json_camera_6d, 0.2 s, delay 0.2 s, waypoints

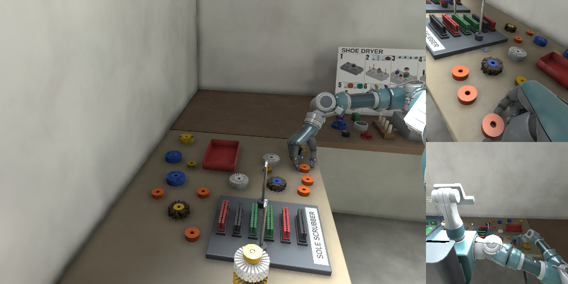R 306 79 1003, 12 99 11, -94 15 -32, 24, tips 15 18 124, 15 72 125, 6 44 74, -10 41 66, -22 39 59. Base. Camera 538, 1 -89 -45
{"arm": {"position": [0.306, 0.079, 1.003], "rotation": [0.331, 0.062, -0.941, -0.936, 0.146, -0.320], "gripper": 0.024, "thumb": [0.015, 0.018, 0.124], "index": [0.015, 0.072, 0.125], "middle": [0.006, 0.044, 0.074], "ring": [-0.010, 0.041, 0.066], "little": [-0.022, 0.039, 0.059]}, "base": [0.000, 0.000, 0.000]}

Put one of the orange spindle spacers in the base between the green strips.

{"arm": {"position": [0.306, 0.079, 1.003], "rotation": [0.328, 0.063, -0.943, -0.938, 0.143, -0.317], "gripper": 0.015, "thumb": [0.015, 0.025, 0.124], "index": [0.015, 0.065, 0.125], "middle": [0.006, 0.044, 0.074], "ring": [-0.010, 0.041, 0.066], "little": [-0.021, 0.039, 0.059]}, "base": [-0.001, 0.000, 0.000]}
